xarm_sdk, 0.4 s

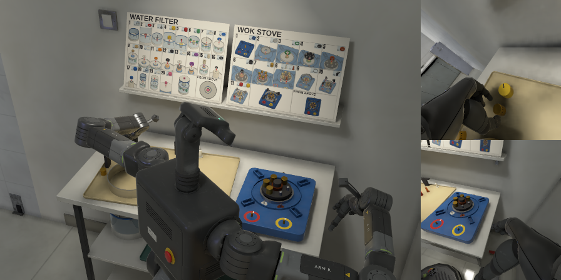R 477 -136 200, -35 36 -87, 83 55 -11, 96, tips 15 -12 123, 21 106 124, 4 106 125, -13 107 122, -28 104 102. L 189 777 54, 0 0 -100, 16 -99 0, 22, tips 15 -21 124, 15 -73 125, 7 -44 74, -10 -41 66, -21 -39 59. Base. Camera -543 -887 1309, 48 68 -56, 82 -57 0
right.set_servo_cartesian([476.9, -135.8, 200.4, -172.7, -29.3, 120.1])
right.set_gripper_position(850)
right.move_thumb(14.9, -12.0, 123.1)
right.move_index(21.1, 105.6, 124.2)
right.move_middle(4.0, 106.3, 125.3)
right.move_ring(-12.5, 106.7, 121.6)
right.move_little(-28.1, 104.4, 102.2)
left.set_servo_cartesian([189.2, 777.2, 53.8, 180.0, -0.2, 9.3])
left.set_gripper_position(193)
left.move_thumb(15.0, -21.3, 124.0)
left.move_index(14.7, -72.7, 125.4)
left.move_middle(6.6, -43.5, 73.8)
left.move_ring(-9.6, -40.5, 65.6)
left.move_little(-21.4, -39.3, 59.3)
base.move(0.0, 0.0, 0.0)

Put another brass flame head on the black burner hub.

right.set_servo_cartesian([477.0, -135.8, 200.6, -172.7, -29.3, 120.1])
left.set_servo_cartesian([187.8, 778.7, 52.5, 180.2, -0.3, 9.3])
left.move_thumb(15.2, -21.7, 124.1)
left.move_index(14.6, -72.4, 125.4)
left.move_middle(6.6, -43.7, 73.5)
left.move_ring(-9.7, -40.5, 65.4)
left.move_little(-21.4, -39.2, 58.7)
